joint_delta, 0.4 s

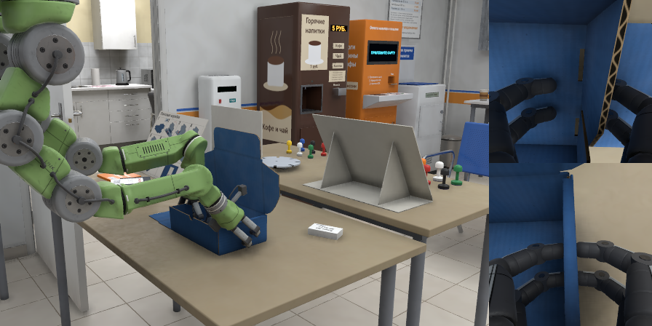R joints -1 -29 56 66 162 61 -104, 571 -192 22, 65 -1 -76, -2 -100 0, 6, tips 18 -10 128, 18 11 128, -18 12 128, -18 -10 127. L joints -19 21 14 63 139 121 67, 546 39 0, 1 0 -100, 0 100 0, 29, tips 19 23 130, 18 -22 130, -18 -24 131, -18 23 131. Torso joints 709. Base. Camera -209 -1155 510, 61 76 -22, 78 -62 0

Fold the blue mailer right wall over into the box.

R504530511463491567463495t500511493i500481488m500481488r500518488 L485500511506481522501512t500504503i500494504m500498502r500504502 T499 B500500500
